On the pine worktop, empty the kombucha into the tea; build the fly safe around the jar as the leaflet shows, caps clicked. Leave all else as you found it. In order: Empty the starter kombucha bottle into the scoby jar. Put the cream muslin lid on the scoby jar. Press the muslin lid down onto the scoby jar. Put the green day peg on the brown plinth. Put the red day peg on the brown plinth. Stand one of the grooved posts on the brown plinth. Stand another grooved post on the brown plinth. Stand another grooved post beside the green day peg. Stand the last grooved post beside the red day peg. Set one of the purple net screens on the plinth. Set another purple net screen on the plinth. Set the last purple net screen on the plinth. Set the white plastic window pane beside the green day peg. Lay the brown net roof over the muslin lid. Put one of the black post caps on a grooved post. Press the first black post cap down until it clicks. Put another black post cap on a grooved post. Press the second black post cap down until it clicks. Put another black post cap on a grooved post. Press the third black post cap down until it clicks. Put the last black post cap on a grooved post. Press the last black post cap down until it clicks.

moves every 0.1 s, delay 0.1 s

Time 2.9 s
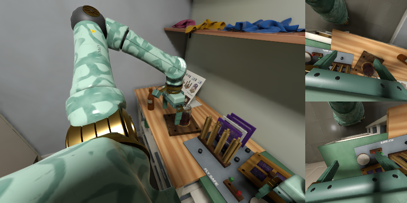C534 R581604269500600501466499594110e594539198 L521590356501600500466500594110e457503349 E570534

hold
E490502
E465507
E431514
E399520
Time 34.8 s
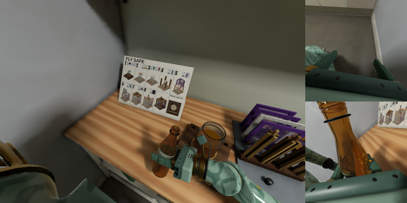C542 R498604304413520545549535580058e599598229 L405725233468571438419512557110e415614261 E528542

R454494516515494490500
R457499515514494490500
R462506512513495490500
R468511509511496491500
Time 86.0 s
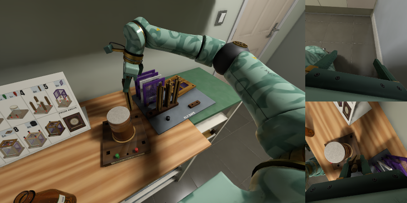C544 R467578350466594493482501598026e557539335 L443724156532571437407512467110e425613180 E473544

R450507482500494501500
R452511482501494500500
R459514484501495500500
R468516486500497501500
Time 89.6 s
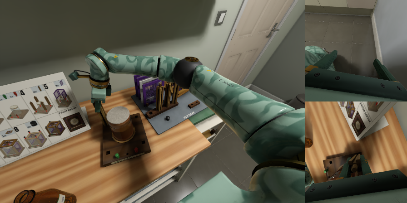C544 R438596340467594490471500596026e527548331 L443725156532571438407512467110e425613180 E473544

R500503500
R500499500e500504500
R500498500e500503499
hold
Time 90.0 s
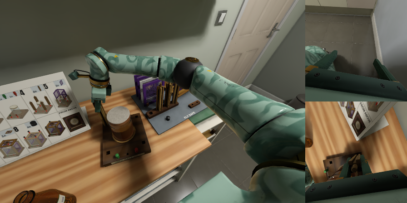C544 R438596340467594490471500596026e527549330 L443724155532571437407512467110e425613180 E473544

hold
hold
hold
R500499499500500500517
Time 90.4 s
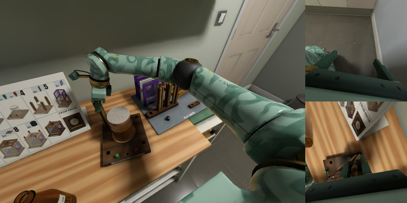C544 R438597340467594490471500596026e527549330 L443725156532571437407512467110e426614180 E473544

R500500499
hold
hold
hold
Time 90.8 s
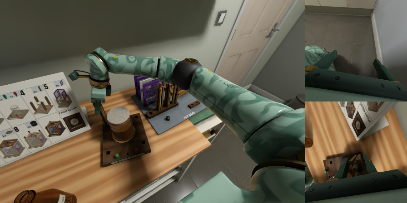C544 R438597340467594490471500596043e527549330 L443725156532571437407512467110e426614180 E473544

hold
R501495500
R501488500
R500476500
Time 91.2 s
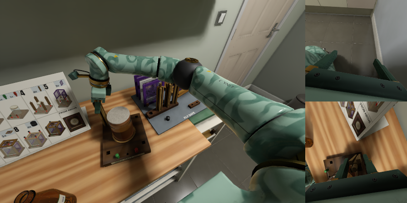C544 R438594340467594490471500596043e527548330 L443725156532571438407512467110e426614180 E473544

R500468500
R500464500
R500464500
R504467502500499500500
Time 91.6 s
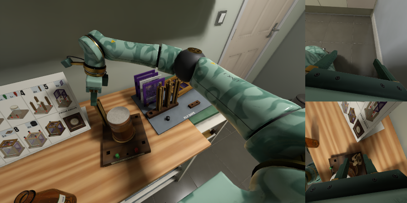C544 R438580340467594490471500596043e526539330 L443725156532571437407512467110e426614180 E473544

R512472504501497499500
R526476510503494497500
R538478514504491495500
R547483517505489494500
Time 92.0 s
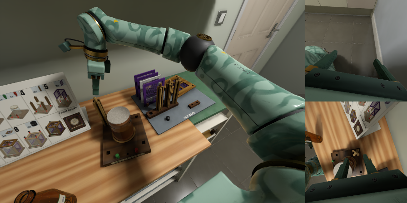C544 R448570343471595491463498593043e533531332 L443725156532571437407512467110e426614180 E473544

R552488518505488493500
R555493519505487493500
R556496520505487493500
R557499520504488492500
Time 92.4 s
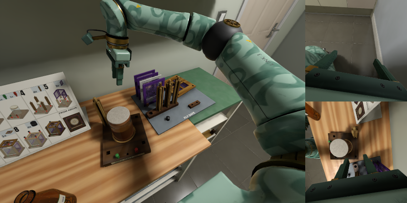C544 R467566350480598494449495586043e544526333 L443725156532571438407512467110e426614180 E473544

R557501520504488492500
R556504519503488492500
R555507519503488493500
R549510517502489494500
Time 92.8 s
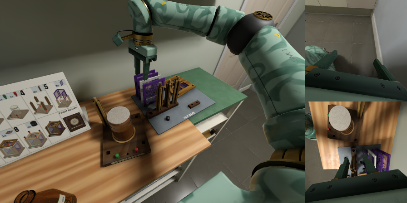C544 R494567359492600497432497574043e564522332 L443725156532571438407512467110e426614180 E473544

R542514514502491494500
R532516510501494495500
R522516507501496497500
R513514504501498498500
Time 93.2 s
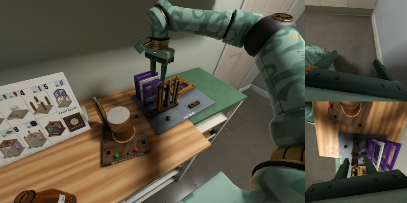C544 R508574364498600499425500566043e572524331 L443725156532571438407512467110e426614180 E473544

R505509501
R501504500
hold
hold
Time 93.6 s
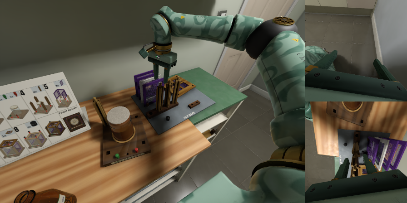C544 R509576364499600499425500566043e573525331 L443725156532571438407512467110e426614180 E473544

R500500499500499500500
hold
hold
hold
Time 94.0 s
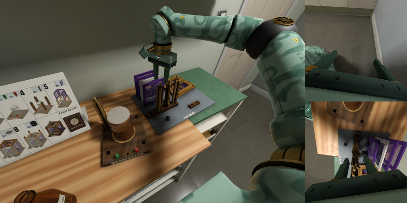C544 R509576364499600499424500565043e573525331 L443725156532571437407512467110e426614180 E473544

R500506500
R499514500e501512502
R500523500
R500529500
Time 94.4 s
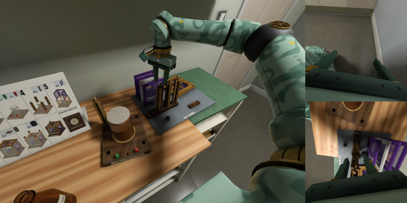C544 R509582364500600499424500566043e574529332 L443724156532571437407512467110e425613180 E473544

R500532499
R500531499
R501525500
R501517500
